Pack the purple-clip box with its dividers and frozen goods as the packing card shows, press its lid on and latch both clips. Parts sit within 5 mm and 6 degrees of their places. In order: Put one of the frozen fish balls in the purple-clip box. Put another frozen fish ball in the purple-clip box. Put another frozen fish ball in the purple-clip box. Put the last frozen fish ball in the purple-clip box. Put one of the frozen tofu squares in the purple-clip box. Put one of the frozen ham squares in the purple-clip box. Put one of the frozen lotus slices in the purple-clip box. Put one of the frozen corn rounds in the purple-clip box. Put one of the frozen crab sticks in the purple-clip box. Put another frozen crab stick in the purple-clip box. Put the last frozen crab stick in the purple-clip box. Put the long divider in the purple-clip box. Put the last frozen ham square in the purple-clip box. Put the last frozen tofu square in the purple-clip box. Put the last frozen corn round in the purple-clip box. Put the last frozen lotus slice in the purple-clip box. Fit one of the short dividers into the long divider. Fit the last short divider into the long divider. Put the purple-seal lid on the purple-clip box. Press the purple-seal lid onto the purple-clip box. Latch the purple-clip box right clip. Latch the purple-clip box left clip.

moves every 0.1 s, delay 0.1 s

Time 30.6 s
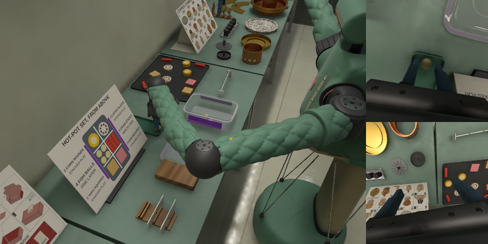C541 R554677686500600500474500403110e677646707 L472749526500600500462500408036e518677409

L501512499e497506507
L501510499e497506506
L501506499
hold
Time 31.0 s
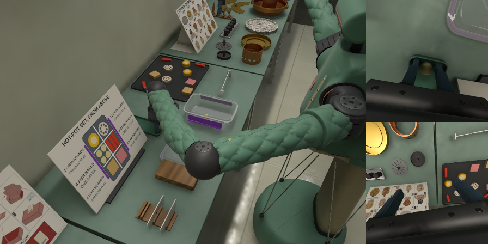C541 R554677686500600500474500403110e677646708 L472755526500600500462500408036e518679409

L501499499
L501499499500501500487
hold
hold
hold
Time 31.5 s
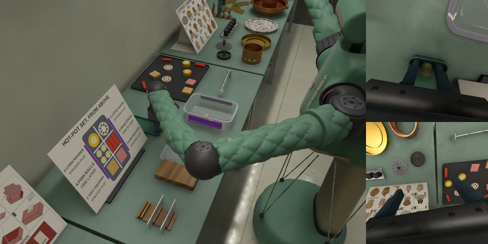C541 R554677686500600500474500403110e677646708 L472755526500600500461500408028e518679409

L501494499
L501485499
L503473499501499500500
L507462501501497500500
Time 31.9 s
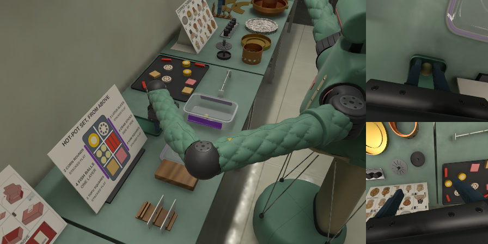C541 R554677686500600500474500403110e677646708 L472752526500600500461500408026e518678409

L518460504500493500500
L533470508500487500500
L542483510500483500500e499491504
L544489512500482500500e498492506
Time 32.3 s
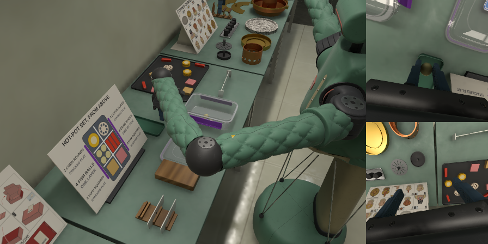C541 R554677686500600500474500403110e677646708 L480738528500600500472500404026e519672407

L546491513500482499500
L546493512500482499500
L546492511500482500500
L546492511500482500500
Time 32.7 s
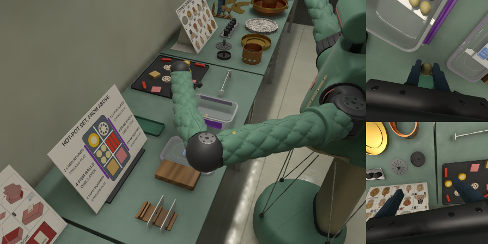C541 R554677686500600500474500403110e677646708 L500734534500600500499500400026e519669409

L547492512500481499500e495493514
L545492512500481499500
L545491512500482500500
L545492512500482500500
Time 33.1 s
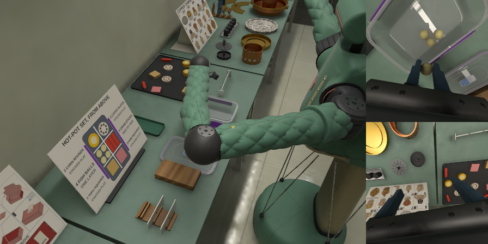C541 R554677686500600500474500403110e677646707 L520731539500600500528500404026e518665413

L538497510501485499500
L528505506501489499500
L515508502500494500500
L506504500
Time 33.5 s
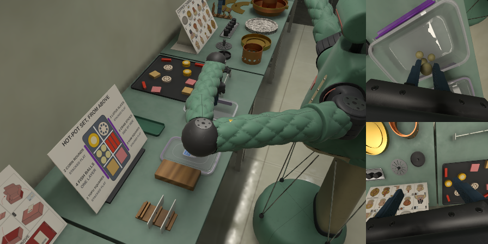C541 R554677686500600500474500403110e677646707 L536731544500600500549500413026e516664419

hold
hold
L501510499e498506504
L501521499e497513504
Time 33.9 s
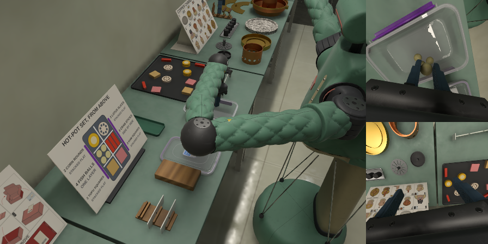C541 R554677686500600500474500403110e677646707 L537732544500600500550500413026e515665420

L501529499e497517506
L501534499
L500531499
L500524499
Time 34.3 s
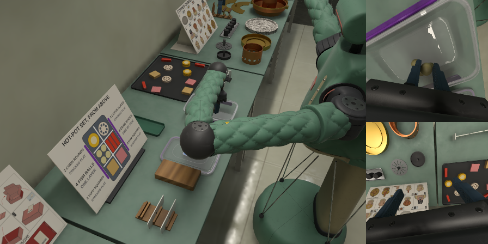C541 R554677686500600500474500403110e677646707 L538745544500600500550500413026e514671421

L501519499
L501515499
L501508499
L501502499500500500505
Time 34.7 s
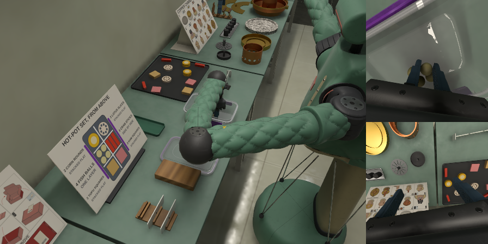C541 R554677686500600500474500403110e677646707 L537754544500600500550500413026e514677422

L501499499
hold
hold
hold
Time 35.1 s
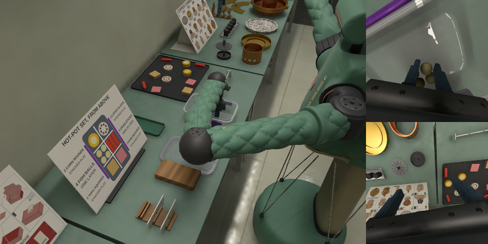C541 R554677686500600500474500403110e677646707 L537755544500600500550500413031e514677422

hold
R495506488500500500460 L501487499
R489514477500501500460e483490498 L501474499
R484521467500502500460e476486496 L500462499
R481525462500502500466e471486495 L500455498
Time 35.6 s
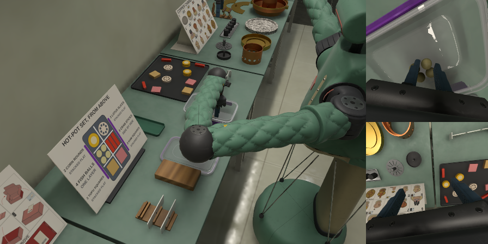C541 R550681680500600500473500404092e674645707 L537747544500600500550500413031e514674422

R480528459e467488494 L499452493501495500500
R479528458500501501500e464488493 L497456488500490500500
R479528458500502501500e462489492 L495473483500486500500
R479527459e460489490 L494489480500484500500
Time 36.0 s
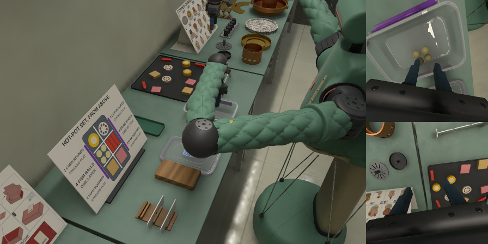C541 R541694663500600500471500404068e662639705 L536729541500600500558500419031e516664417

R478528458500501500500e457490489 L493496478500482500500
R479527459500502500500e456492488 L493497479500482499500
R479528459e455493486 L493497479500482500500
R480527460500502501500e455504488 L493497479500482500500
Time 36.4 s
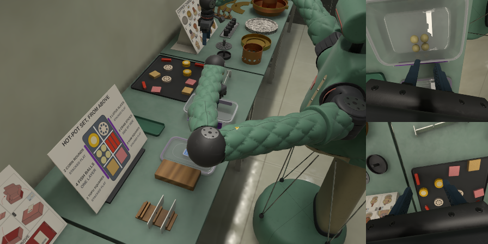C541 R531707645501600500468501405068e646634701 L533727532500600500578500438031e520662408

R480527460e454514490 L494496479500482500500
R479529459499502501500e451512486 L493496479500482500500
R479529459e451505481 L493497478500482500500
R479526460500501501500e451502477 L493498478500482500500
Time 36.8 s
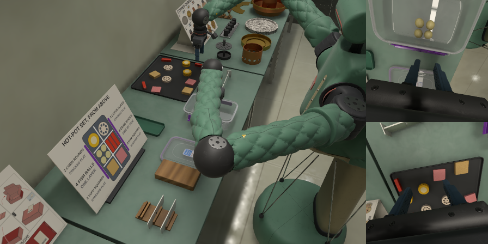C541 R521720628500600500466500406068e628637696 L529726523500600500592500461031e524662398

R479527459500502500500e449506475 L493497478500482500500
R479527459500502500500e451508475 L493497479500482500500
R479528460500502501500e452509473 L493497479500482500500
R481527463e456511473 L493497479500482500500
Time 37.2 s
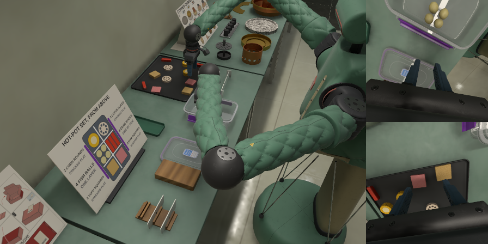C541 R511733610501600500463501407068e608638686 L526726513500600501599500489031e530662389

R487525474e466513479 L494496479499482500500
R493522485e476515487 L494496479499482501500
R498512494499501501500e487511494 L494496480500482501500
L494496482500483500500
